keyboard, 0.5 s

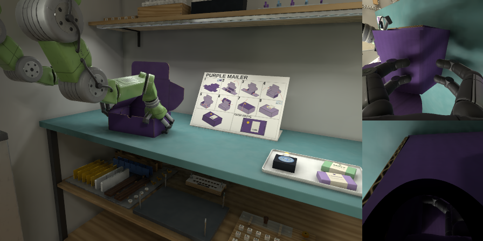R -76 312 1011, 25 88 40, -91 6 42, 4, tips 20 -16 131, 18 4 126, -18 4 130, -18 -17 130. L -290 236 1085, 70 65 -30, -60 76 25, 46, tips 18 32 130, 18 -31 129, -18 -30 129, -18 32 131. Base. Camera 320, 1 25 97, 100 -3 0

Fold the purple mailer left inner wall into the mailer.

R> x4 L> d13 f9 s5 i15 q1 j12 z2 index 0 0 1 middle 0 -1 1
